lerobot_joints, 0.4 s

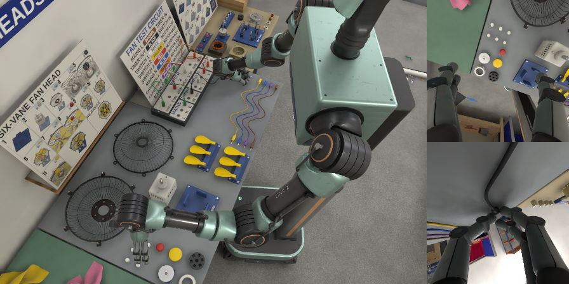R joints 5 25 40 -7 -84 73, 182 -578 820, -63 -41 -65, 27 -91 31, 1, tips 0 -11 145, 12 11 147, -12 3 145. L joints 25 17 89 17 -114 90, 530 340 1079, 0 0 -100, 0 -100 0, 126, tips 0 75 145, 12 -74 147, -12 -74 147. Torso joints 931. Base. Camera 356 581 2070, -1 -51 -86, -100 -5 5
{"right_j1.pos": 5.2, "right_j2.pos": 24.8, "right_j3.pos": 40.3, "right_j4.pos": -7.3, "right_j5.pos": -84.3, "right_j6.pos": 73.3, "right_grip.pos": 1, "right_thumb_x.pos": 0.0, "right_thumb_y.pos": -11.1, "right_thumb_z.pos": 145.0, "right_index_x.pos": 11.5, "right_index_y.pos": 11.3, "right_index_z.pos": 147.3, "right_middle_x.pos": -11.5, "right_middle_y.pos": 2.9, "right_middle_z.pos": 145.0, "left_j1.pos": 25.1, "left_j2.pos": 16.7, "left_j3.pos": 88.6, "left_j4.pos": 16.5, "left_j5.pos": -113.7, "left_j6.pos": 89.6, "left_grip.pos": 100, "left_thumb_x.pos": 0.0, "left_thumb_y.pos": 75.1, "left_thumb_z.pos": 145.4, "left_index_x.pos": 11.5, "left_index_y.pos": -74.1, "left_index_z.pos": 146.5, "left_middle_x.pos": -11.5, "left_middle_y.pos": -74.1, "left_middle_z.pos": 146.5, "t1.pos": 930.5, "forward.pos": 0.0, "left.pos": 0.0, "turn_left.pos": 0.0}

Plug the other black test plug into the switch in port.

{"right_j1.pos": 5.2, "right_j2.pos": 24.8, "right_j3.pos": 40.3, "right_j4.pos": -7.3, "right_j5.pos": -84.3, "right_j6.pos": 73.4, "right_grip.pos": 0, "right_thumb_x.pos": 0.0, "right_thumb_y.pos": 3.3, "right_thumb_z.pos": 138.3, "right_index_x.pos": 11.5, "right_index_y.pos": -7.2, "right_index_z.pos": 139.1, "right_middle_x.pos": -11.5, "right_middle_y.pos": -4.8, "right_middle_z.pos": 141.1, "left_j1.pos": 25.1, "left_j2.pos": 16.7, "left_j3.pos": 88.6, "left_j4.pos": 16.5, "left_j5.pos": -113.7, "left_j6.pos": 89.6, "left_grip.pos": 100, "left_thumb_x.pos": 0.0, "left_thumb_y.pos": 75.2, "left_thumb_z.pos": 145.4, "left_index_x.pos": 11.5, "left_index_y.pos": -74.1, "left_index_z.pos": 146.5, "left_middle_x.pos": -11.5, "left_middle_y.pos": -74.1, "left_middle_z.pos": 146.5, "t1.pos": 930.5, "forward.pos": 0.0, "left.pos": 0.0, "turn_left.pos": 0.0}
